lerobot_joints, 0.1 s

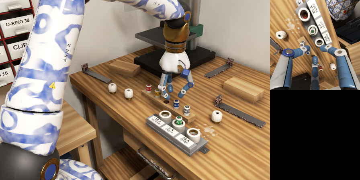R joints -8 30 -24 92 13 61 -120, 541 -82 1008, 0 0 -100, -17 98 0, 33, tips 0 -24 147, 21 12 147, -21 12 147. Torso joints 550. Base. Camera -102 -328 1445, 73 44 -53, 50 -87 -4
{"j1.pos": -7.6, "j2.pos": 30.0, "j3.pos": -23.7, "j4.pos": 91.8, "j5.pos": 13.2, "j6.pos": 61.2, "j7.pos": -119.8, "grip.pos": 23, "thumb_x.pos": 0.0, "thumb_y.pos": -24.3, "thumb_z.pos": 146.7, "index_x.pos": 21.1, "index_y.pos": 12.3, "index_z.pos": 146.6, "middle_x.pos": -21.2, "middle_y.pos": 12.3, "middle_z.pos": 146.7, "t1.pos": 550.3, "forward.pos": 0.0, "left.pos": 0.0, "turn_left.pos": 0.0}

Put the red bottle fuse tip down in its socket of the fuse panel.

{"j1.pos": -10.8, "j2.pos": 34.8, "j3.pos": -22.7, "j4.pos": 84.1, "j5.pos": 14.2, "j6.pos": 64.1, "j7.pos": -114.0, "grip.pos": 23, "thumb_x.pos": 0.0, "thumb_y.pos": -24.3, "thumb_z.pos": 146.6, "index_x.pos": 21.1, "index_y.pos": 12.5, "index_z.pos": 146.5, "middle_x.pos": -21.3, "middle_y.pos": 12.5, "middle_z.pos": 146.7, "t1.pos": 550.2, "forward.pos": 0.1, "left.pos": 0.0, "turn_left.pos": 0.0}
